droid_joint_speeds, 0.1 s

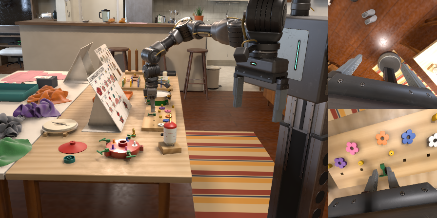R joints 76 92 -109 92 -59 2 122, 271 -652 58, -4 3 -100, 54 84 0, 25. L joints 125 32 -113 96 -85 28 149, 544 295 369, 0 0 -100, 0 -100 0, 110. Torso joints 789. Base. Camera 1104 793 597, -50 -81 -31, -85 52 2

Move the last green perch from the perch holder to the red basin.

[-0.13, -0.07, -0.12, 0.03, 0.25, -0.05, 0.17, 0.77, 0.00, -0.01, 0.00, -0.01, 0.00, 0.00, -0.01, 0.00, 0.000, 0.000, 0.000, 0.00]
